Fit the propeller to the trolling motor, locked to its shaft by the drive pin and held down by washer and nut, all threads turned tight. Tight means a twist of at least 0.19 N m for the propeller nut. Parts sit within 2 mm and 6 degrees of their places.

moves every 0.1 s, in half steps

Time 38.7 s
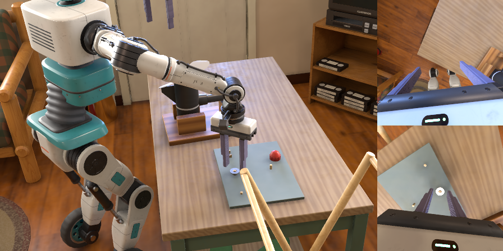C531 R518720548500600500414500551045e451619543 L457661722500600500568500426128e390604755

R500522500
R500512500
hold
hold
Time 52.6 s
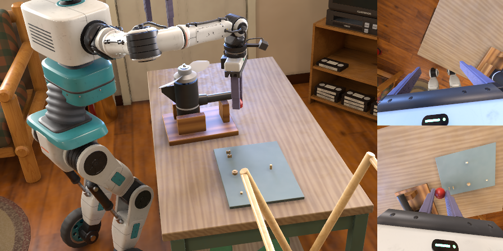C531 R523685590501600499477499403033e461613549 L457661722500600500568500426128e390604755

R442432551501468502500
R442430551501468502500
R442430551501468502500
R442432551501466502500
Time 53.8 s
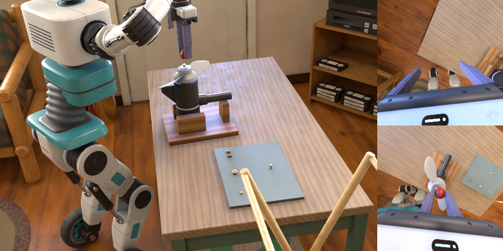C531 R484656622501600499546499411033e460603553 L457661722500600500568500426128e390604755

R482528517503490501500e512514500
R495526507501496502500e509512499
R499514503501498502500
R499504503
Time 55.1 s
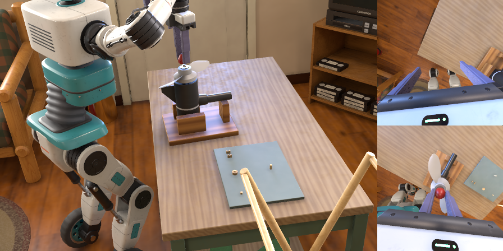C531 R482660624500600500549500413033e462605553 L457661722500600500568500426128e390604755

R503510501
R501512502
R500512500
R500510500
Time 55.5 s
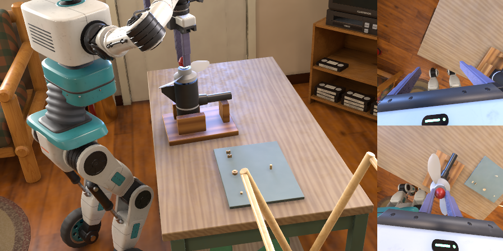C531 R483663624500600500549500413033e462606553 L457661722500600500568500426128e390604755

R500508500
hold
hold
R499502498500514500500
R499500498500528500500
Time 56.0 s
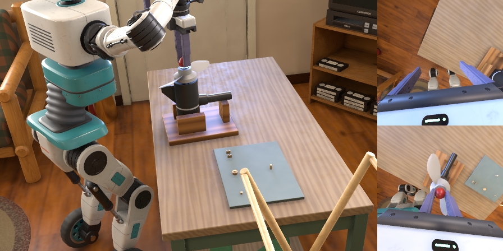C531 R483663624500600500545500411033e462606553 L457661722500600500568500426128e390604755

R497500499500532500500
R497500499500538500500e483474503
R497500499500564500500
R497500499500590500500e464450510
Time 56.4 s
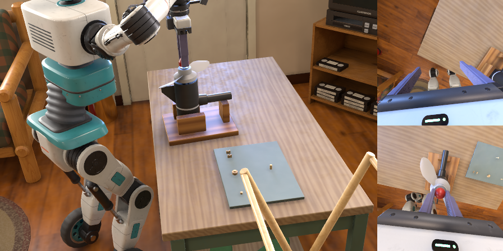C531 R483663624500600500512500401033e458600553 L457661722500600500568500426128e390604755

R497500499500600500500
R497500499500602500500e457442521
R498500501500604500500e466456517
R498500501500604500500e483476510
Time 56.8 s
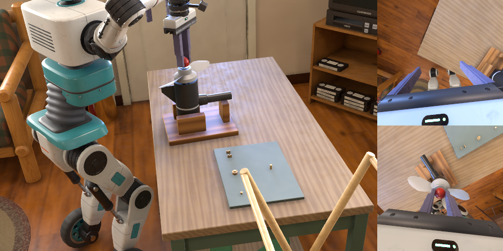C531 R483663624500600500440500420033e450589557 L457661722500600500568500426128e390604755

R498500501501602502500e497494502
R498500501500602500500e500498500
R498500501500602500500e500502500
R498500501500604500500e500500500
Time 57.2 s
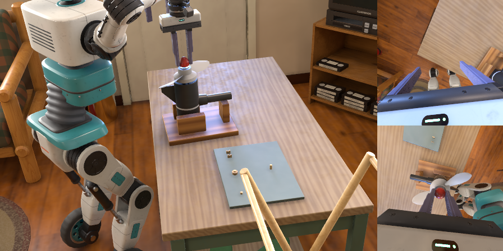C531 R482663624500600500401500484033e450588557 L457661722500600500568500426128e390604755

R498500501502604499500e499502498
R501500502502602499500e498498501
R501500502500602500500e502500499
R501500502500602500500e502502499
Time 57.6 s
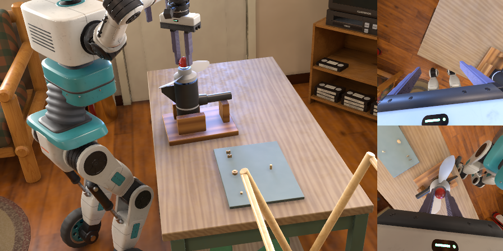C531 R482663624500600500419500558033e450588557 L457661722500600500568500426128e390604755

R501500502500602500500e500500500
R501500502500604500500e498498501
R500500500500604500500e501502497
R500500500500602500500e500498500
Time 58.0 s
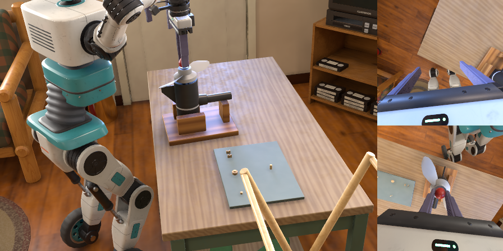C531 R482663624500600500483500599033e449588557 L457661722500600500568500426128e390604755

R502500499500602500500e500500500
R502500499500602500500e500502500
R502500499500602500500e500502500
R502500499500604500500e498498501
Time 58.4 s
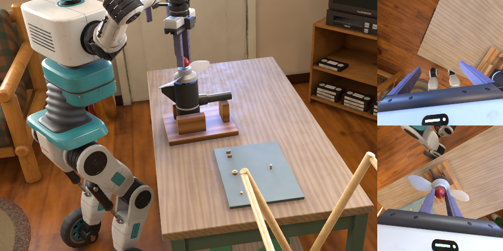C531 R482663624500600500556500583033e449588557 L457661722500600500568500426128e390604755

R502500499500604500500e502502499
R502500499500600500510e495494503
R501500497500586500509e493492504
R501500497499570498500e495494503
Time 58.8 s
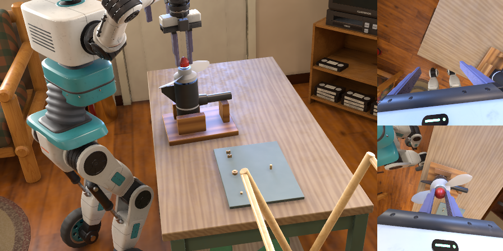C531 R482664624500600500597500524033e449587558 L457661722500600500568500426128e390604755

R501500497499540498500
R499500498500514500500
hold
hold
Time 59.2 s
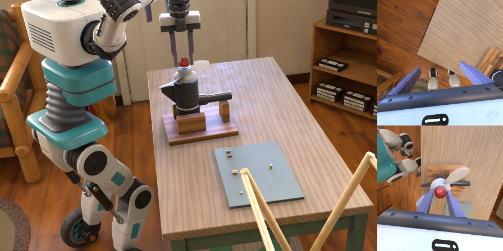C531 R482664624500600500600500506042e448587558 L457661722500600500568500426128e390604755

hold
hold
R500500500500472500500
R500500500500442500500
R501500502500418500500
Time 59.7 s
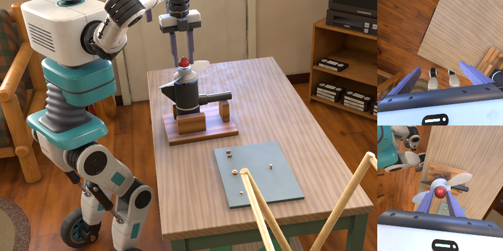C531 R482663624500600500594500534042e450590556 L457661722500600500568500426128e390604755

R500500500500404500500
R500500500500400500500
R500500500500400500500
R500502500497398499500
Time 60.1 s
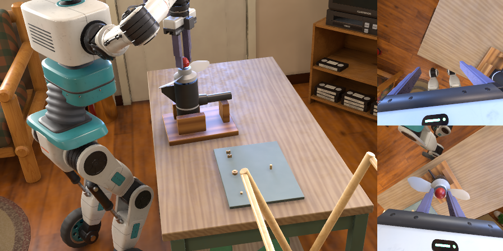C531 R482663624500600501544499590042e459602553 L457661722500600500568500426128e390604755

R500500500497398499500
R500500500498400501500
R502500499500400500500e518530499
R500502500500398500500e499500498
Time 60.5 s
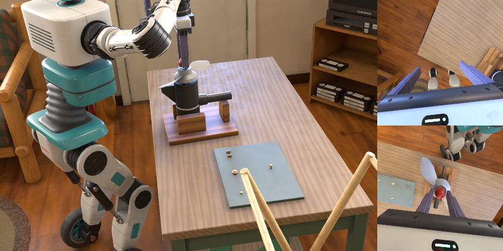C531 R483664624500600500470500595042e465611553 L457661722500600500568500426128e390604755

R497500499500398500500e493490500
R500500500500398500500e501502502
R500500500500398500500e503504501
R500500500500398500500e501500502
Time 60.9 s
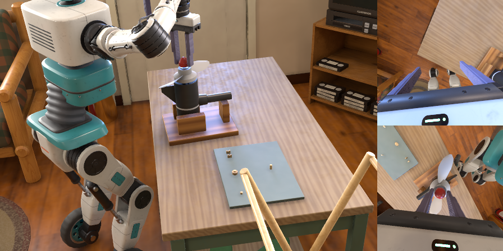C531 R482663624500600500412500547042e465611552 L457661722500600500568500426128e390604755

R500500500500398500500e501498502
R500500500500398500500e500500500
R500500500500398500500e496494500
R500500500500398500500e503504501
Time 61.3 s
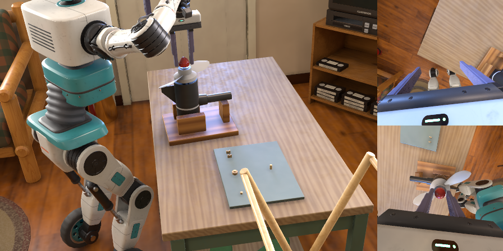C531 R482664624500600500404500472042e465611552 L457661722500600500568500426128e390604755

R500500500500400500500e505506501
R500500500500400500500e498496501
R500500500499398498500e495492499
R500500500500398500500e499498498
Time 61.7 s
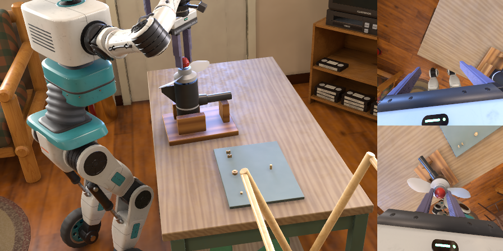C531 R482663624500600500450500413042e465611553 L457661722500600500568500426128e390604755

R500500500500398500500e502502499
R500500500500398500500e502504499
R500500500500398500500e502504499
R500500500500398500500e500502500
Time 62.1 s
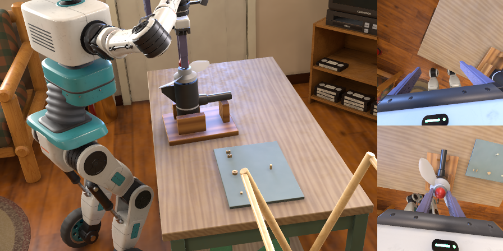C531 R482663624500600500525500403042e466611553 L457661722500600500568500426128e390604755

R500500500500400500486e495494499
R500500500500414500500e502504499
R500500500500432500500
R500500500500460500500
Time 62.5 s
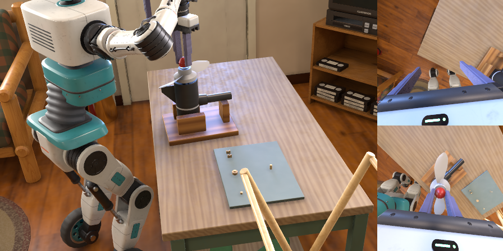C531 R482663624500600500575500433033e467613553 L457661722500600500568500426128e390604755

hold
hold
R500500500501500502493
R500500500501500502504
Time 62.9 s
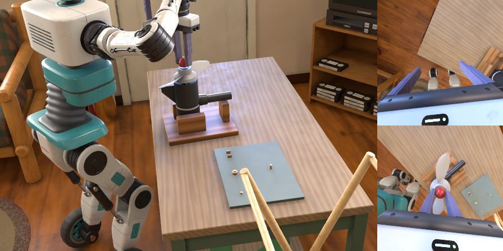C531 R482663624500600500576500435033e467614553 L457661722500600500568500426128e390604755

hold
hold
R500502500500530500500e487480498
R500502500500562500500
R500502500500586500500
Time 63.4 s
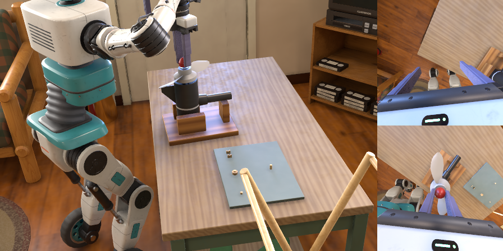C531 R482663624500600500553500415033e465610552 L457661722500600500568500426128e390604755

R500502500500600500500e463444503
R500502500500606500500
R500502500500608500500e458440511
R500502500500608500500
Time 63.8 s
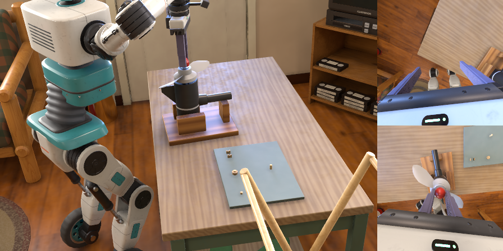C531 R482664624500600500476500403033e457598554 L457661722500600500568500426128e390604755

R500502500500608500500e457442518
R500502500500608500500
R500502500500608500500e479472512
R500502500500608500500e495494503
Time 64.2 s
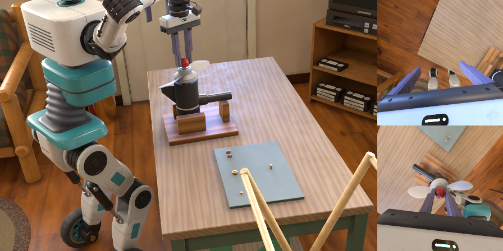C531 R482664624500600500412500452033e449588557 L457661722500600500568500426128e390604755

R500502500500608500500e500500500
R500502500500608500500e503504498
R499502498500608500500e504506495
R499502498500608500500e502502499
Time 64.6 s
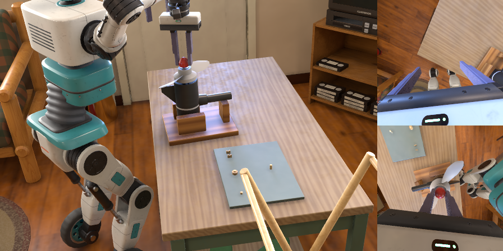C531 R482664624500600500405500531033e449588557 L457661722500600500568500426128e390604755

R499500498500608500500e500502500
R499500498500608500500e495496503
R499500498500608500500e499498503
R499500498500608500500e504504500
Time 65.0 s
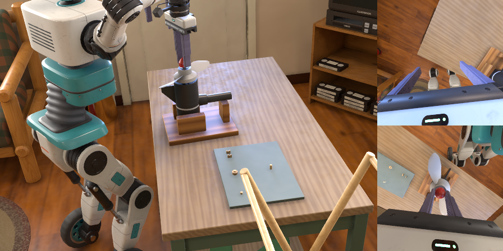C531 R483664624500600500457500591033e449588557 L457661722500600500568500426128e390604755

R499500498500608500500e503502501
R497500499500608500500e501500502
R497500499500608500500e501502502
R498500501500608500500e501500502
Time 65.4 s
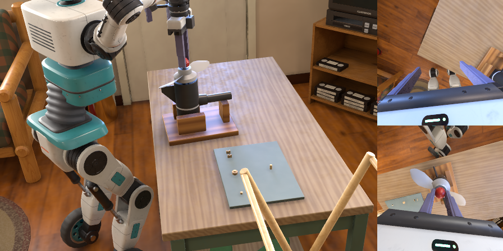C531 R483664624501600500537500593033e449588557 L457661722500600500568500426128e390604755

R498500501500610500500e503500501
R498500501500610500500e506504499
R498500501501606502510e498498501
R498500501501592502500e498500501
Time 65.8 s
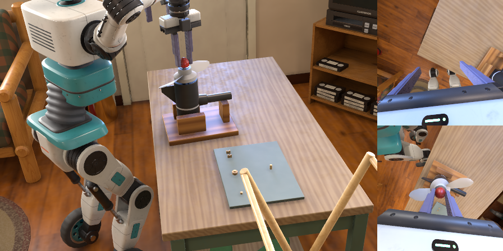C531 R483664624500600500593500538033e449588557 L457661722500600500568500426128e390604755

R498500501500572500500
R498500501500542500500
R500500500
hold
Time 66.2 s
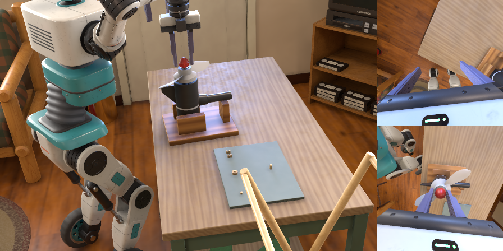C531 R482664624500600500599500513043e448586558 L457661722500600500568500426128e390604755

hold
hold
hold
R500500500500470500500
R500500500500438500500
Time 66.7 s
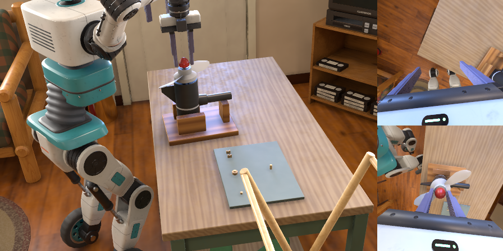C531 R482664624500600500598500522043e449587558 L457661722500600500568500426128e390604755

R500500500500414500500
R500500500500400500500
R500500500500394500500
R500500500498394501500
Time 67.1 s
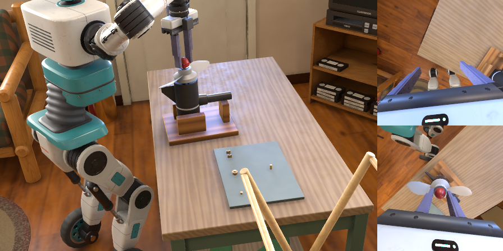C531 R482664624500600501559499581043e457599553 L457661722500600500568500426128e390604755

R500502500498392501500
R500502500500392500500
R499500498500392500500e527542498
R499500498499392498500e514520501
